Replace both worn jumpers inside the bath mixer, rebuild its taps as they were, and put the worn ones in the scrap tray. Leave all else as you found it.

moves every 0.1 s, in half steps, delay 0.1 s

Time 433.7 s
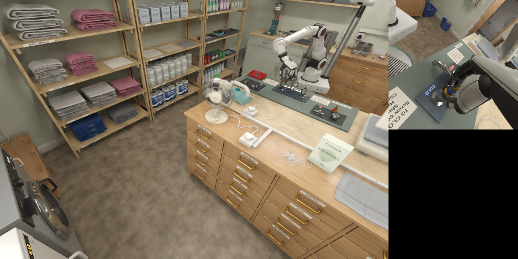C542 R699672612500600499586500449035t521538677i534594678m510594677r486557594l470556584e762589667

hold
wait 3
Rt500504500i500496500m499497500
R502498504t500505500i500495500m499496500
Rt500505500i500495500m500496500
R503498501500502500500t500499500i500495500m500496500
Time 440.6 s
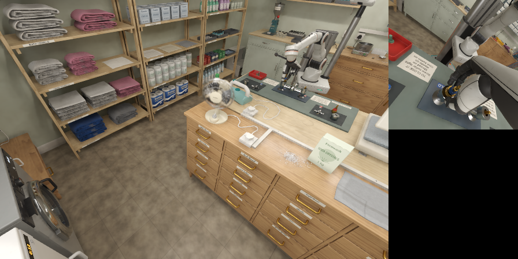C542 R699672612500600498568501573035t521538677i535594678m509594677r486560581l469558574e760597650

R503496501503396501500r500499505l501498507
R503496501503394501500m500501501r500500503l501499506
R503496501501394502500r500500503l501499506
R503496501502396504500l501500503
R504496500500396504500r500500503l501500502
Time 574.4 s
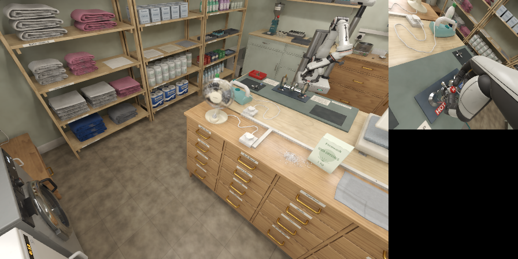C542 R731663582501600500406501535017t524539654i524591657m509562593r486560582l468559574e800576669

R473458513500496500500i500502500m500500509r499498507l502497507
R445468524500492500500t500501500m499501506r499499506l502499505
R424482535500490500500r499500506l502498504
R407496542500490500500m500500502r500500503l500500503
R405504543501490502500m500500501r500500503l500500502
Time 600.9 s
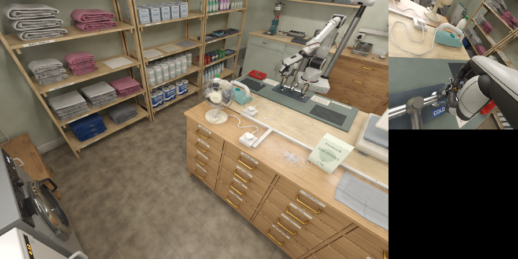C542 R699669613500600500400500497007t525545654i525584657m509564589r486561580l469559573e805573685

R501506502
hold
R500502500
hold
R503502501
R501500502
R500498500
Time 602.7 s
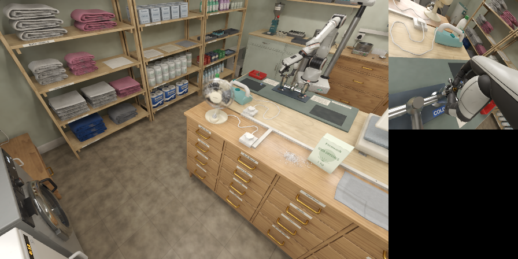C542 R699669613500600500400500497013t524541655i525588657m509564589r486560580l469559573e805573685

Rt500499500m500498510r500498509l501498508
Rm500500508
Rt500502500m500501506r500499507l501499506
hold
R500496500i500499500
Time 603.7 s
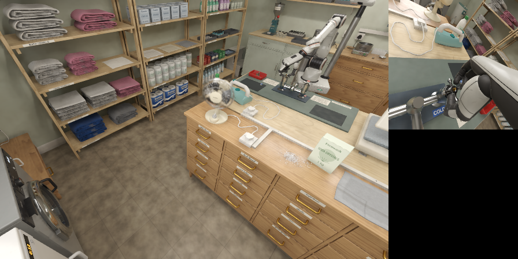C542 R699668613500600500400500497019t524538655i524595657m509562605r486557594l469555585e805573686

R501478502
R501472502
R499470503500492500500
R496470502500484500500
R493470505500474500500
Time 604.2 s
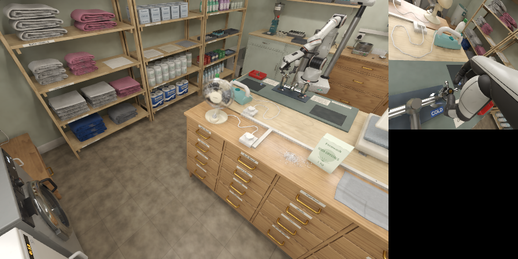C542 R699662613500600500400500495019t524538655i524595657m509562605r486557594l469555585e807573687

R487476510500466500500
R479484513500464500500
R474490515500464500500
R470496516498464501500
R467502520498464501500
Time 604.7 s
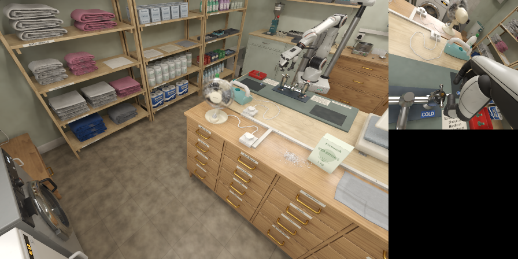C542 R695657615500600501406501465019t524538655i524595657m509562605r486557594l469555585e808573688

R463512521500464500500
R461518520498462501500
R463524519498464501500
R465528521498464501500
R469532519500464500500
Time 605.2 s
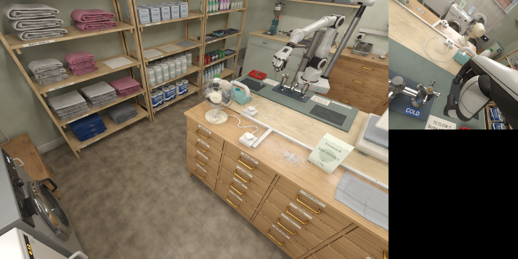C542 R684660620500600501424500435019t524538655i524595657m509562605r486557594l469555585e800574684

R471532518500464500500
R471534518500464500500
R472536516500464500500
R474538515500464500500
R476538514500464500500
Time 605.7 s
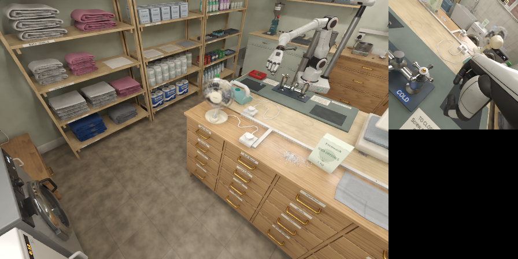C542 R676669625500600501452501412019t524538655i524595657m509562605r486557594l469555585e784577681

R476536514498464501500
R476538514500464500500
R476540516500462500500
R477540513500462500500
R477536513500464500500
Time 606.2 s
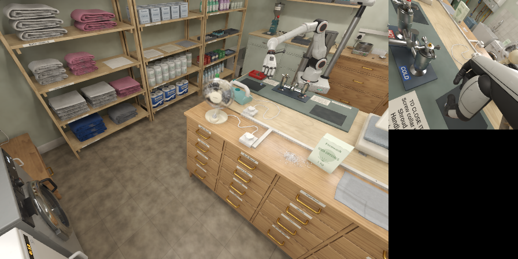C542 R669680629500600500485500401019t524538655i524595657m509562605r486557594l469555585e766584680

R479532511500464500500
R481530512500464500500
R485528510502464499500
R486524508502464499500
R488520507500464500500
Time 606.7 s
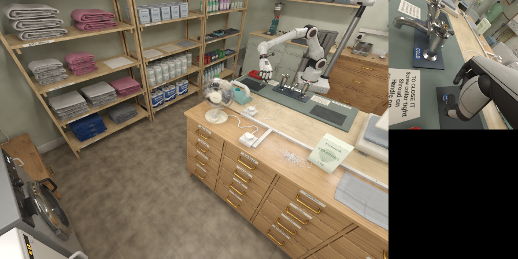C542 R663689632499600500521500402019t524538655i524595657m509562605r486557594l469555585e750595678

R491516506500464500500
R493512505502466499500
R497508503502474499500
R499506503501484497500
R501502502502492499500
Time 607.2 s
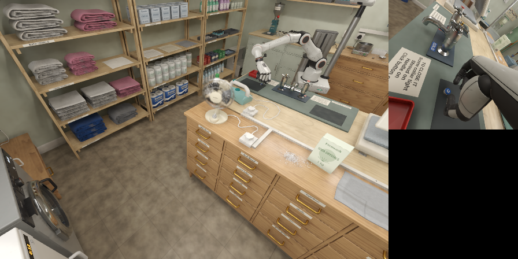C542 R660694633499600500551500414019t524538655i524595657m509562605r486557594l469555585e739607676

R500500500500498500500
hold
hold
hold
hold
hold
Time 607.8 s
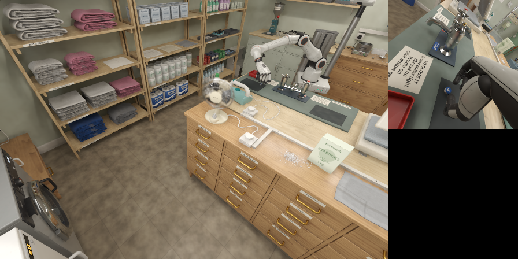C542 R660695633500600500554500416019t524538655i524595657m509562605r486557594l469555585e738609675

R504496500
hold
hold
hold
R505510502t500502500i500497500
R508522503t500504500i501495500
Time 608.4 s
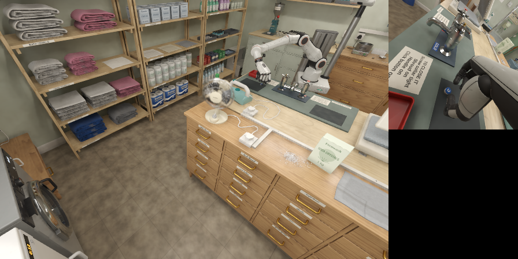C542 R660694633500600500554500416019t524538655i524595657m509562605r486557594l469555585e738608675

R507528501t500504500i501495500
R504524500t500503500i501495500
R502514499t500502500i500495500
R503504501t500502500i500495500
Rt500503500i500495500
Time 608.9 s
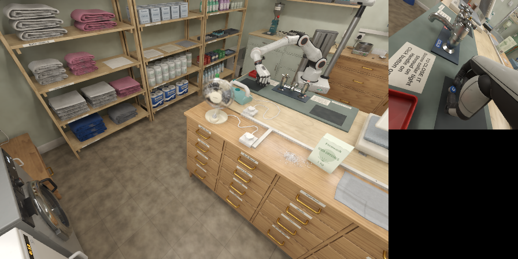C542 R661700633500600500554500416011t524543655i525588657m509562605r486557594l469555585e737609675

Rt500503500i501495500
Rt500504500i501495500
Rt500500499i500499499
Rt500502498i500498498m500500498r500500498l501500498
Rt501505497i501496497m500500495r500500496l501501496
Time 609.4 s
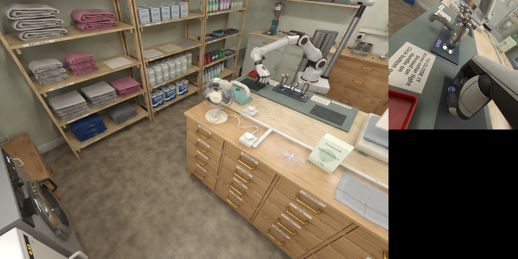C542 R661700633500600500554500416006t524545655i526584657m509562605r486557594l469555585e737609675

Rt501504498i501497499r500500496
Rt500503499i500498500m500500495r500500496l501501496
R503496501500498500500t500502500m500500496r500500496l501501497
R502492499m500500496r500500496l500501497
R502490499500504500500m500501496r500501497l500501497
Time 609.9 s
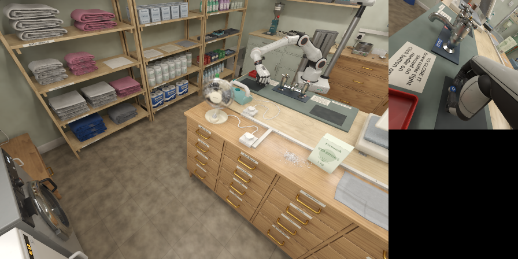C542 R661701634500600500554500416006t524546654i526584656m509562598r486557588l470557579e737609675

R502486499500512500500m500501498r499501498
R503482501501522502500
R504478500501530502500r499501499
R506476500500534500500t501503499i501497499m500500499r500502498l500500499
R508474499498538501500t501504499i501496499m500500498r500501497l500500498
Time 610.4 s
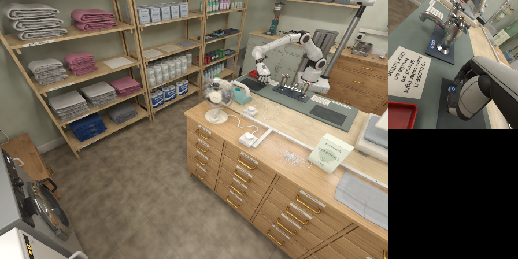C542 R661697633500600501541501409006t524545654i525584656m509563595r486558585l470558577e741604677

R510470498498538501500m500501496r500501497l500501497
R514466497499536503500t500505498i500495498r500501497
R515466494499536503500m500501497l500501498
R519464492498536501500r500502498
R520464492500536500500t501506498i501494498
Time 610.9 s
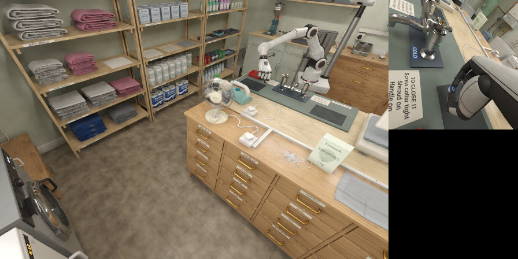C542 R663689632500600500506500400006t524546654i525583656m509564591r486560581l469559573e753592679

R522462491501536502500m500500499
R524462490499536503500
R524462490499536503500
R524464490500536500500
R525464488500536500500
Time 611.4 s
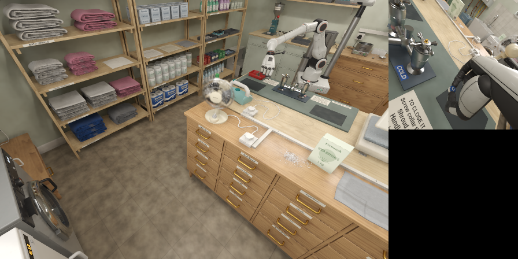C542 R669680630500600500471500404006t525546654i525583657m509564589r486561580l469559573e770582680

R525466488501536502500
R527464487501536502500
R526466489500536500500
R526466489500536500500
R527468487500536500500
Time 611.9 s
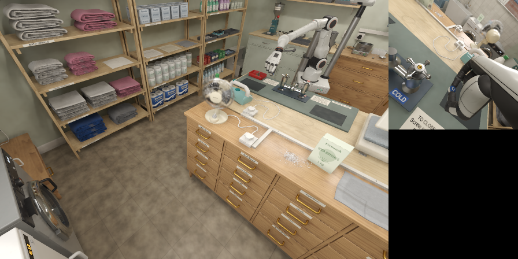C542 R675671626500600500439500421006t525546654i525583657m509564589r486561580l469559573e787576682

R529468486500536500500
R529470486500536500500
R531472485500538500500
R531476485502536499500
R531480485502536499500
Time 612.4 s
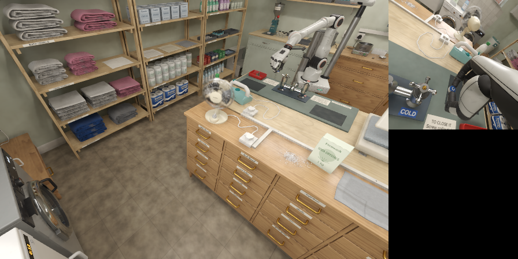C542 R683663623500600499416500446006t525546654i525583657m509564589r486561580l469559573e800574685

R531486485502538499500
R531492485502538499500
R531498485500536500500
R531502485500536500500
R529502486502538499500
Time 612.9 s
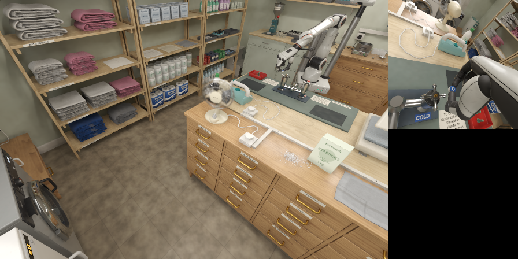C542 R691660619500600499402500479006t525546654i525583657m509564589r486561580l469559573e807573687

R525504488501538497500
R523504488501538497500
R520504490501536497500
R516502491502536499500
R515504494501536497500i501494496r499500499l501500499
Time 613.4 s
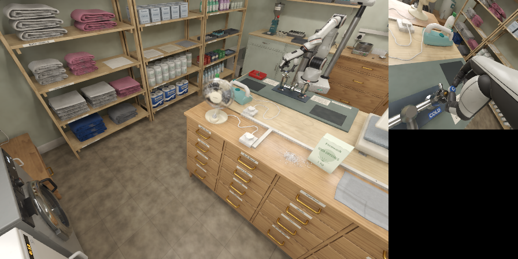C542 R697660615500600499401500515006t525546654i525583657m509564589r486561580l469559573e805573685

R513502495501532497500
R509502496501524497500
R504502498501514497500
R503502501
Ri501495499
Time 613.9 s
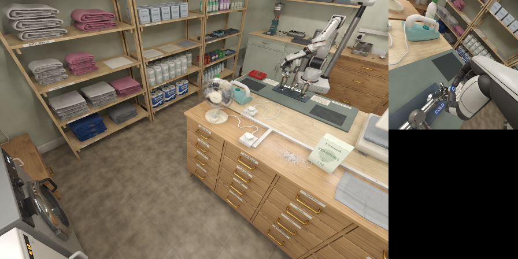C542 R700661614500600500408500539006t525546654i526582656m509564589r485561579l469559572e801574680

Rt500503499i500497499l500500501
Rm500499502r500500502l501499502
Rm500499504r500499503l501499503
Rm500499504r500499504
R498500501m500500503l501499502
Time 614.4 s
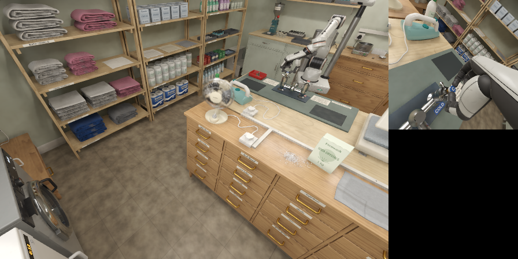C542 R700661614500600500408500539006t525546655i525583656m509563591r486560581l469558574e801574680

hold
hold
hold
R501500502t501505499i501495498
R501502502t500507498i501493497m500500499r500500499l501501499
R499504503m500500497r500501497l500501498
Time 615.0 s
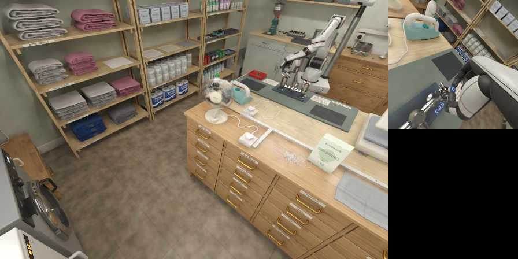C542 R700661614501600500408500539006t525546655i526583656m509563594r486560584l469557576e801574680

R499506503t500508497i501493497m500501496
R501506502t501507497r500501497l500501498
R503506501
R500504500
R500504500
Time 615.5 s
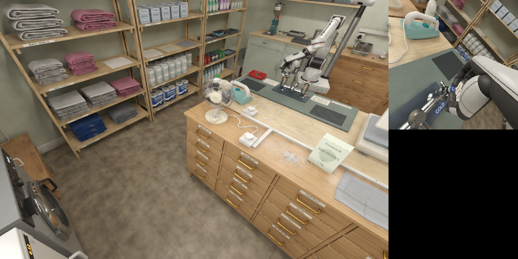C542 R700663614501600500408501539006t524546655i526582656m509564590r486561580l469559573e801574680

R501504502
R501504502
R501504502
R501506502
R500508500
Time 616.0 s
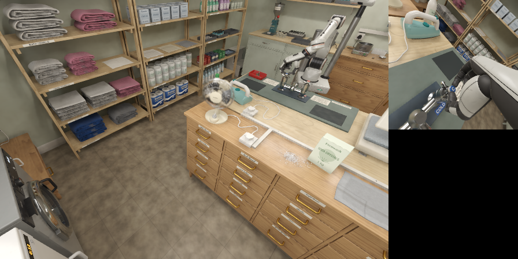C542 R700664614501600500408500539006t525546655i526582656m509564590r486561580l469559573e800574680

R501508502
R501510502t501509497i501492496m500500499
R501512502t501510497i502490496
R503514501500500500500t501512496i502489495
R503516501t502513496i502488495
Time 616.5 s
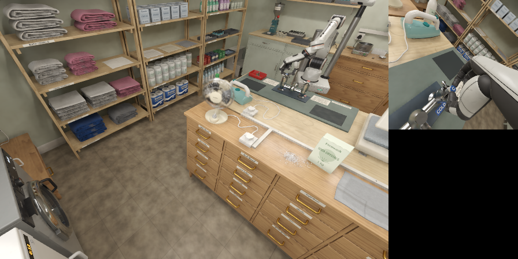C542 R700665614500600500408500539005t525546654i526582655m509564589r486561580l469559573e800574679

Rt502514495i503487494l500500499
R501516502t502515495i503486494
hold
hold
R502510499t501507498i500493497
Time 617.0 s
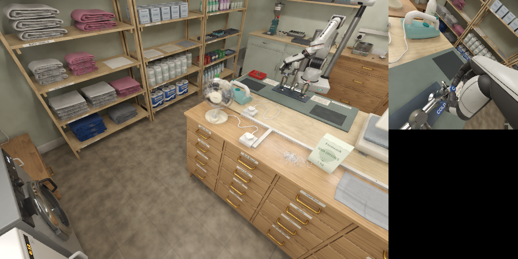C542 R700665614499600499408500539005t525547653i527582655m509564589r486561580l468559572e800574680

R502506499t500499500i500499500
R500506500i500501500
R501504502t500498500
Rt500498500i500502500
R501500502t500497500i500503500
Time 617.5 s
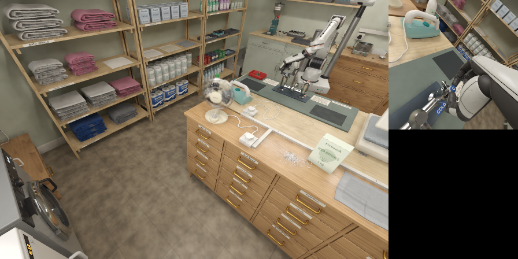C542 R700666614500600500408500539008t524545653i527584655m509564589r486561580l468559572e800574679

R500494500t499491501i498512501m500499506r500499502l501498505
R500486500t498487503i497516500m500499508r500497509l501498504
R503466503t499491501i497513501m500499508r500499507l501498508
R507444506m499500509r500499504
R512424513m499499508r500500503l501499503
